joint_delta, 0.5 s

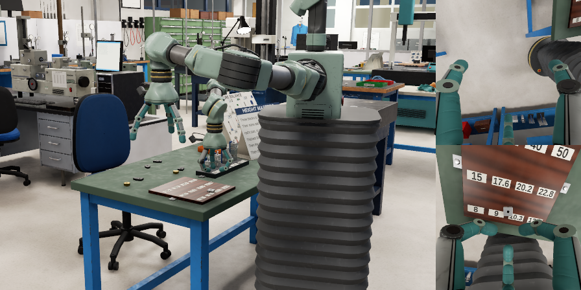R joints 84 16 -108 114 -130 89 23, 375 -19 83, -1 0 -100, -61 -79 0, 39, tips 0 -28 132, 24 13 132, -23 13 132. L joints 113 71 -101 106 -122 121 -96, 424 420 304, 0 0 -100, 0 -100 0, 142, tips 0 82 147, 71 -41 147, -71 -41 147. Torso joints 435. Base. Camera -39 1744 582, 22 -95 -22, -97 -22 1

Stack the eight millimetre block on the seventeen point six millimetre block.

R449493472447462463495501t500501500i500500500m500499500 B500500500
